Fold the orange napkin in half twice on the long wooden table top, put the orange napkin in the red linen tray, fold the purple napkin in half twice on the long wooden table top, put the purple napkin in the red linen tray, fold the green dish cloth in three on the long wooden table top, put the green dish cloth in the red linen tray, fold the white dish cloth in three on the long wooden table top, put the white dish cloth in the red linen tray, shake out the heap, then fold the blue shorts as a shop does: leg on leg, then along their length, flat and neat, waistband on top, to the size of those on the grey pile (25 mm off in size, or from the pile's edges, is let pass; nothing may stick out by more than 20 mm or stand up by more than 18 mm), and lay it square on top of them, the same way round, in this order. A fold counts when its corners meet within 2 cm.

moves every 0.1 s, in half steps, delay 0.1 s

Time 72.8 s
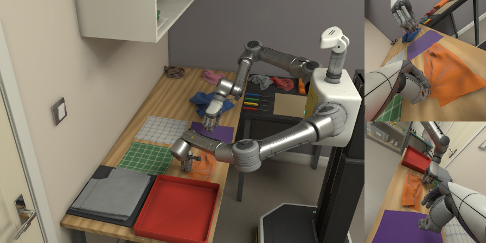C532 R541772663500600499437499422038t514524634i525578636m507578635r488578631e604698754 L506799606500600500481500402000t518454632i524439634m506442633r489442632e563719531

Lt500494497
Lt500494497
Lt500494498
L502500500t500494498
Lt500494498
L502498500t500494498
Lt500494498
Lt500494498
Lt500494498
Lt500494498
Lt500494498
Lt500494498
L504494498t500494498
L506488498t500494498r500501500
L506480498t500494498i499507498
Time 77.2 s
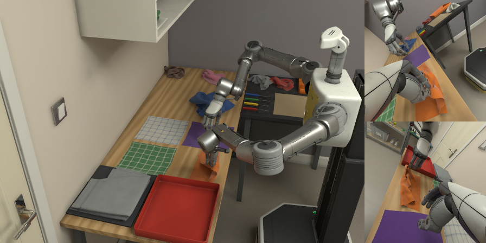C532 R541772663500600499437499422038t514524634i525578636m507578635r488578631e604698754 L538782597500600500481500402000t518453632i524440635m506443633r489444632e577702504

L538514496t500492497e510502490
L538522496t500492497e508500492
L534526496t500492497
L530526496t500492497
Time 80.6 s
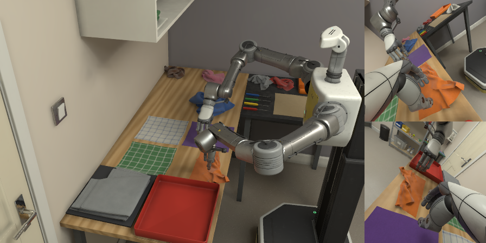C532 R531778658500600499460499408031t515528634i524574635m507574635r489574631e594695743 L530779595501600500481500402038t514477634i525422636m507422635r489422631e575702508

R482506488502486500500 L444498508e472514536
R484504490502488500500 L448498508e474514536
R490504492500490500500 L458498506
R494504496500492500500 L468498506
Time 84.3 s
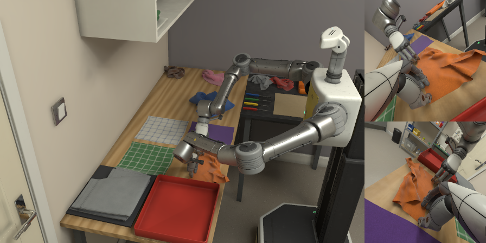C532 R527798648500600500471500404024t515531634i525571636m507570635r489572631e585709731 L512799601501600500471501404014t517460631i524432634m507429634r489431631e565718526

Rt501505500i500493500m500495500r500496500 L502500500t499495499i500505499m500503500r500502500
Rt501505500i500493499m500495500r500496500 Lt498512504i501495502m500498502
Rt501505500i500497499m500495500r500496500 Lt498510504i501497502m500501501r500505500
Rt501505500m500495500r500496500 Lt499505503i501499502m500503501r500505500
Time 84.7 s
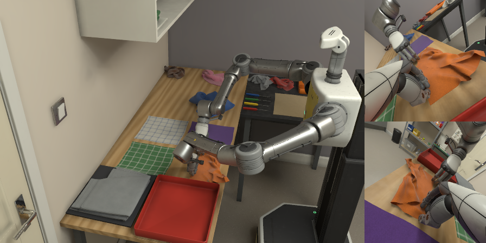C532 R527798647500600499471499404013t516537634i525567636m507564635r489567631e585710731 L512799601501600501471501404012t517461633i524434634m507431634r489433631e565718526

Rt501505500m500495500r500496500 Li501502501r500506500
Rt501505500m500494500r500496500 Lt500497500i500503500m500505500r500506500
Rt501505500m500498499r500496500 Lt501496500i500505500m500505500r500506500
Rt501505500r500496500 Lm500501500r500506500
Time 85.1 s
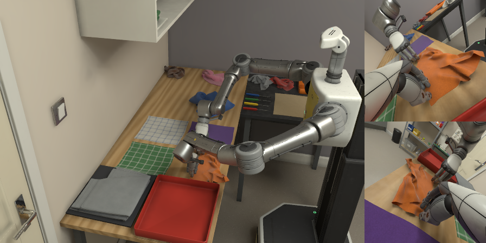C532 R527798647499600500471499404005t517542635i525566635m507560636r489562631e585709731 L512799601501600501471501404011t517461634i525436635m507433636r489441632e565718526

Rt501505500r500496500 Lt500497500i500504500r500506500
Rt501506500r500496500 Lt500497500i500505500r500505500
Rt501505498i500498499m500497499r500499500 Lt500497501i500505500
Rt501511495i499494498m499494498r500499500 Lt500497501i500506500
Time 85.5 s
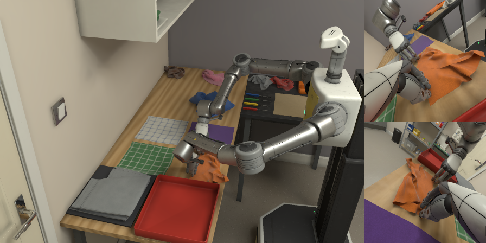C532 R527798648500600500471500404002t518546635i525566635m507562636r489557631e585709731 L512799601501600501471501404004t517457634i525442636m507433636r489448632e565718526

Rt502516493i499490497m499492497 Lt501496500i500506499
Rt501516493 Lt501494500i499506499
Rt501515494 Lt501493498i499505498m500503499r500497500
Rt501514494 Lt501487495i497509497m500506498
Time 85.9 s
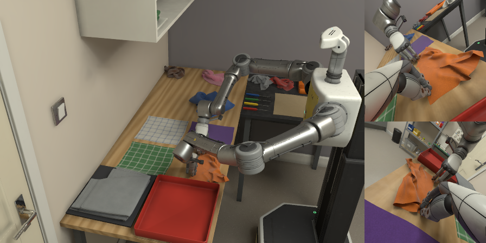C532 R527799647500600500471500404000t519550633i525563635m506559635r489556631e585710731 L512798601501600500472501404000t518454635i526445636m507433636r489449632e565717526

Rt501514494 Lt502480492i497512495m500507498r500499500
R502504500t501514494 L504504504t502480492
R502504498t501514494 Lt502481493
R502502498t501514494 L504502506t502483493
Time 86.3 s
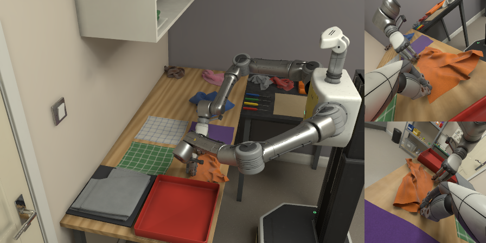C532 R526799647500600500471500404000t519550633i525563635m506559635r489556631e585710730 L512799601501600500471500404000t518452634i527445636m507440634r489447632e565717526

R502502496t501514494 L504502508t502483493
R500504496t501514494 L506502508t502483493
R500504496t501514494 L506502508t502483493
R500504496t501514494 L504502506t502483493
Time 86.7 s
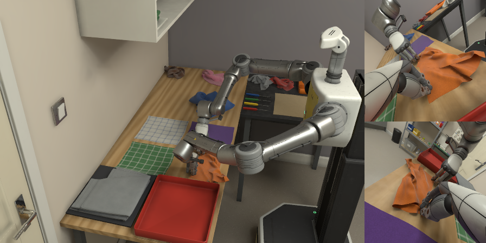C532 R526799647500600500471500404000t519550633i525563635m506559635r489556631e585710730 L513799602501600500471500404000t518451634i527445636m507440634r489447632e564718527

R502504494t501514494 L504502506t502483493
Rt501514494 L504502506t502483493
Rt501514494 Lt502483493
R502504498t501514494 Lt502483493
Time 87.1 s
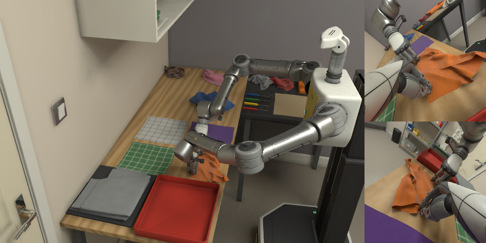C532 R526799646500600500471500404000t519550633i525563635m506559635r489556631e585710729 L513799603501600500471501404000t518451634i527445636m507440634r489447632e564718527

Rt501514494 Lt502483493
Rt501514494 Lt502483493
Rt501514494 Lt502483493
Rt501514494 Lt502484494
Rt501514494 L502500502t500493497i497505498m500496501r500494500
Rt501514494 L502498502t498510499i498490500m500489501r500488500
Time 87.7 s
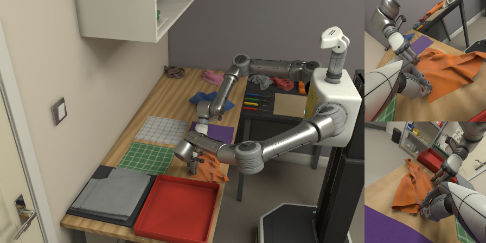C532 R526799646500600500471500404000t519550633i525563635m506559635r489556631e584710729 L513799603501600500471501404000t518452634i527445636m507440634r489446632e564718527

Rt501514494 L502494502t497520500i500482501m500484502r500475502
Rt501514494 L502490500t496522500i499479499r500482500
Rt501514494 L502488500r500490499
Rt501514494 L502488500i499494499m500498500r500497498
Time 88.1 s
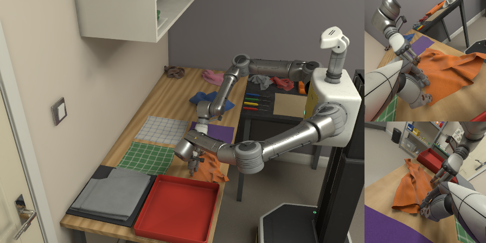C532 R526799646500600500471500404000t519550633i525563635m506559635r489556631e584710729 L513797603501600500471500404032t515473634i525425635m507424636r489424632e564717527

Rt501514494 L502492500502500500500
Rt501514494 L502496498504500500500r500499500
Rt501514494 L502498498
Rt501514494 L502496496504500498500
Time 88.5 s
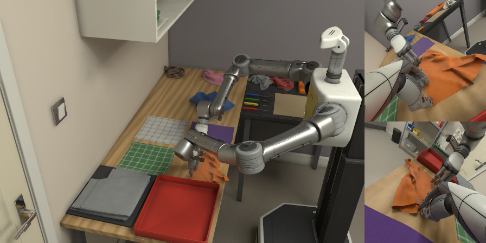C532 R526799646500600500471500404000t519550633i525563635m506559635r489556631e584710729 L513796603501600502471502404036t514475634i525423635m507424636r489423631e565717526

Rt501514494 L504496496504500498500
Rt501514494 L504498496504500500500
Rt501514494
Rt501514494 L502498498502500500500
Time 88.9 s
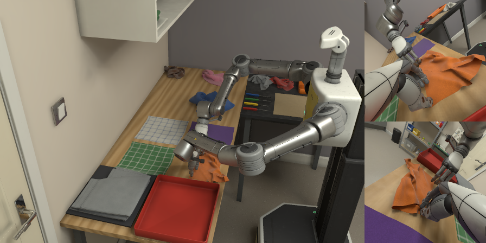C532 R526799646500600500471500404000t519550633i525563635m506559635r489556631e584710729 L513796602501600505471505404036t514475634i525423635m507424636r489423631e565718525

Rt501514494
Rt501514494
Rt501514494
Rt501514494
Rt501514494 L502500500
Rt501514494 L502502500
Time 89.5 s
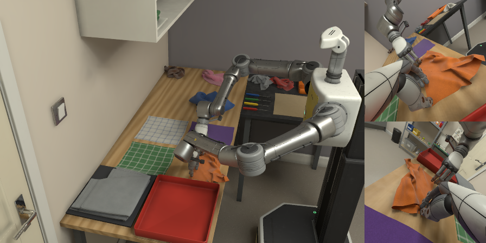C532 R526799646500600500471500404000t519550633i525563635m506559635r489556631e584710729 L513796602502600505471506404036t514475634i525423635m507424636r489423631e566718524

Rt501514494 L502504502
Rt501514494 L502506502
Rt501514494 L502508502
Rt501514494 L504508500
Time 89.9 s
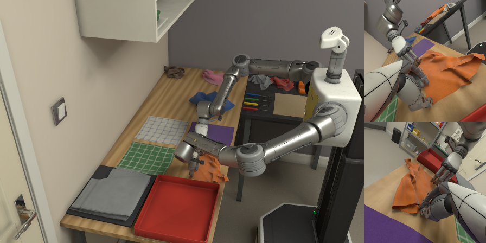C532 R526799646500600500471500404000t519550633i525563635m506559635r489556631e584710729 L513798602502600505471506404036t514475634i525423635m507424636r489423631e566719525

Rt501514494 L504508500
Rt501514494 L502506500
Rt501514494 L502506502
Rt501514494 L502508502
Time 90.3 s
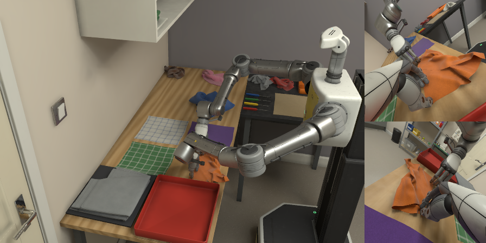C532 R526799646500600500471500404000t519550633i525563635m506559635r489556631e584710729 L514798602501600505471505404036t514475634i525423635m507424636r489423631e566719525

Rt501514494
Rt501514494
Rt501514494
Rt501514494 Lt500499501i500501500m500502500r500502500
Rt501514494 Lt501496500i500504500m500505500r500505500
Rt501514494 Li500504500m500505500
Rt501514494 Lt501495500i500504500m500506500r500505500
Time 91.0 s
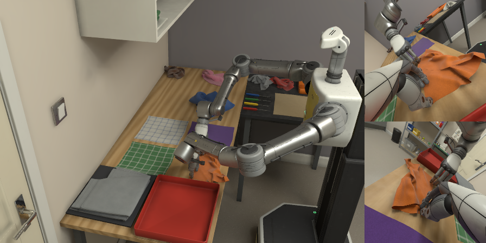C532 R526799646500600500471500404000t519550633i525563635m506559635r489556631e584710729 L514798602501600504472505404032t514475634i525426635m507427636r489426631e566719525

Rt501514494 Li500504500m500506500r500505500
Rt501514494 Li500504500m500506500r500505500
Rt501514494 Lt501494500i500504500m500506500r500505500
Rt501514494 L504508502i500505500m500506500r500505500
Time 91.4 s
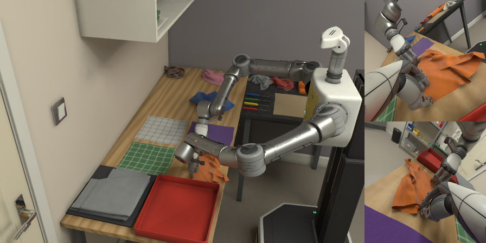C532 R526799646500600500471500404000t519550633i525563635m506559635r489556631e584710729 L513798602501600504472504404025t515474634i525431635m507434636r489432631e566719525

Rt501514494 Lt501493500i500505500m500506500r500505500
Rt501514494 Lt501492499i500505500m500506499r500505500
Rt501514494 Lt501491499i500505500m500506499r500505500
Rt501514494 Lt502491499i500505500m500505500r500505500
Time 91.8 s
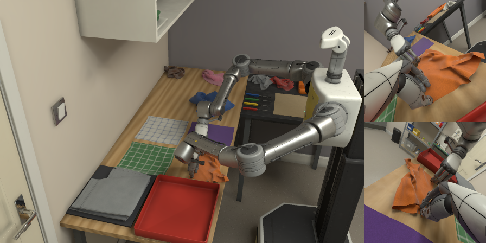C532 R526799646500600500471500404000t519550633i525563635m506559635r489556631e584710729 L513798602501600504471504404016t515471635i525436635m507442635r489438631e566719525

Rt501514494 Li500505500m500504500r500505500
Rt501514494 Lt501493500i500505500m500505500r500505500
Rt501514494 Lt501493500i500505500r500505500
Rt501514494 Lt501492500i500506500r500505500
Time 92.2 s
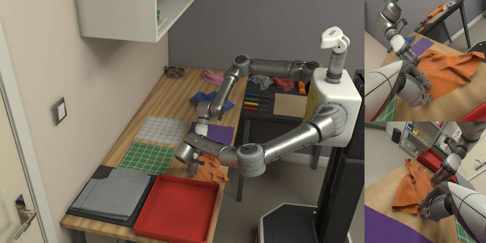C532 R526799646500600500471500404000t519550633i525563635m506559635r489556631e584710729 L513798602501600505471505404005t516467635i525443636m507448635r489445632e566719525

Rt501514494 Lt502490499i500506499
Rt501514494 Lt502489499
Rt501514494 Lt502490499
Rt501514494 Lt502491499
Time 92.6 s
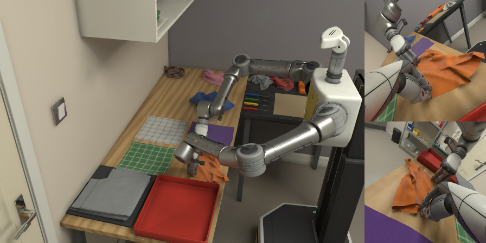C532 R526799646500600500471500404000t519550633i525563635m506559635r489556631e584710729 L513798602501600505471505404000t517460636i526448635m507449635r489449631e566719525

Rt501514494 Lt502490499
Rt501514494 Lt501489497i498504499m500502499
Rt501514494 Lt502482494i497508497m499505498
Rt501514494 Lt503474490i496512495m499507497
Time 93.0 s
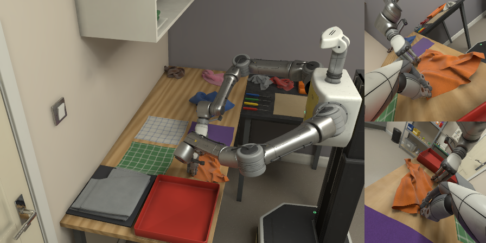C532 R526799646500600500471500404000t519550633i525563635m506559635r489556631e584710729 L513798602501600505471505404000t517458636i525448635m507448636r489449631e566719525

Rt501514494 Lt503474489i496513494m499507496
Rt501514494 Lt503475489
Rt501514494 Lt503475489
Rt501514494 Lt503475490
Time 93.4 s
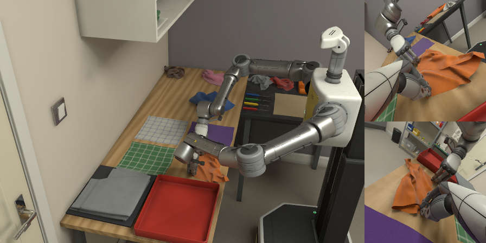C532 R526799646500600500471500404000t519550633i525563635m506559635r489556631e584710729 L513798602501600505471505404000t517456635i523447635m506450635r489449631e566719525

Rt501514494 Lt503475490
Rt501514494 Lt503475490
Rt501514494 Lt503475490
Rt501514494 Lt503475490
Rt501514494 Lt503475490
Rt501514494 Lt503475490
Rt501514494 Lt503475490
Rt501514494 Lt503475490
Rt501514494 Lt503475490
Rt501514494 Lt503475490
Rt501514494 Lt503475490
Rt501514494 Lt503475490
Rt501514494 Lt503475490
Rt501514494 Lt503475490
Rt501514494 Lt503475490
Rt501514494 Lt503475490
Rt501514494 Lt503475490
Rt501514494 Lt503475490
Rt501514494 Lt503475490
Rt501514494 Lt503475490
Rt501514494 Lt503475490
Rt501514494 Lt503475490
Rt501514494 Lt503475490
Rt501514494 Lt503475490
Rt501514494 Lt503475490
Rt501514494 Lt503475490
Rt501514494 Lt503475490
Rt501514494 Lt503475490
Rt501514494 Lt503476490m499505497r500499500
Rt501514494 Lt501488495i500504498m500495500r500491501
Rt501514494 Lt498509499i503483502m501483502r500477502
Rt501514494 Lt496523500i502476501m501475502r500474501
Rt501514494 Lt496526500m500477501r500484499
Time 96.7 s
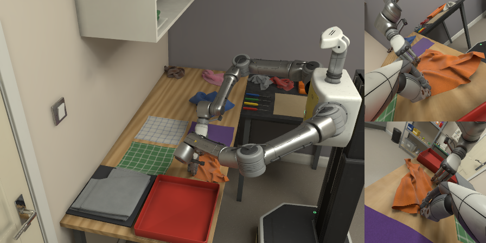C532 R526799646500600500471500404000t519550633i525563635m506559635r489556631e584710729 L514799602502600505471505404008t517460633i525436636m507436636r489429633e566720525

Rt501514494 Lt496526500i500480499m499481499r500491498
Rt501514494 Lt497522499i500491499m500491499r500496499
Rt501514494 Lt497517499i500497499m500497499
Rt501514494 Lt498513500i500501500m500501500
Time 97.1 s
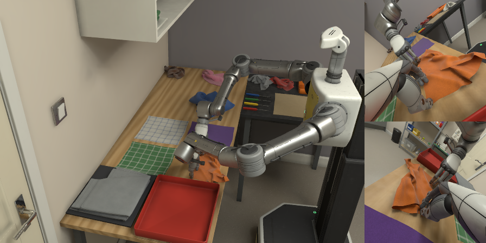C532 R526799646500600500471500404000t519550633i525563635m506559635r489556631e584710729 L514799603502600505471505404047t514481632i525418635m506418635r489420631e566720525

Rt501514494
Rt501514494 Lt499507501
Rt501514494 Lt499505501
Rt501514494 Lt499504502
Rt501514494 Lt499503502
Rt501514494 Lt499502502
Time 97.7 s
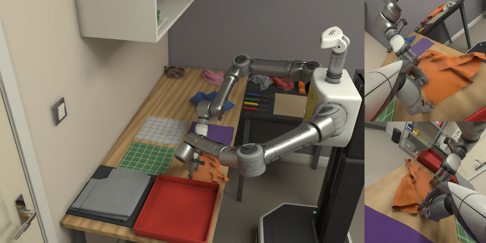C532 R526799646500600500471500404000t519550633i525563635m506559635r489556631e584710729 L514798603501600505471505404048t513483633i525419635m506419635r489420631e566719525

Rt501514494 Lt500502501
Rt501514494 Lt500501501
Rt501514494 Lt500501501
Rt501514494 L502508500t500500501
Rt501514494
Rt501514494 Lt500499500
Rt501514494
